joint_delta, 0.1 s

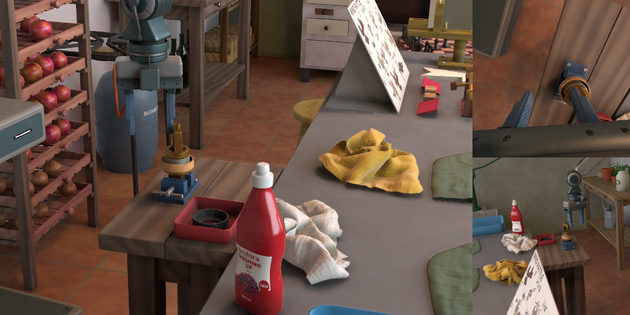R joints 4 26 4 102 -3 51 60, 563 -16 118, 1 -1 -100, 87 50 0, 55. Torso joints 358. Camera 1193 -1162 565, -35 86 -36, 92 38 2

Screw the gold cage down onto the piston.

R492540507447496514483501
